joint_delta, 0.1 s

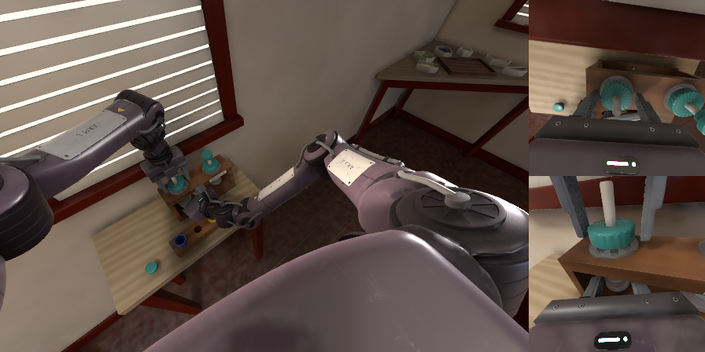R joints 60 25 -121 81 39 -32 -104, 594 -1 71, 85 42 -31, 44 -90 0, 44. L joints 90 -7 -112 40 -75 17 -32, 598 1 152, -1 0 -100, 16 -99 0, 67. Torso joints 804. Base. Camera 120 -41 706, 50 -32 -80, -53 -85 0

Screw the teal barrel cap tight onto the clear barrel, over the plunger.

R505504501509497497499497 L509500494507500507769500 T496 B500500500
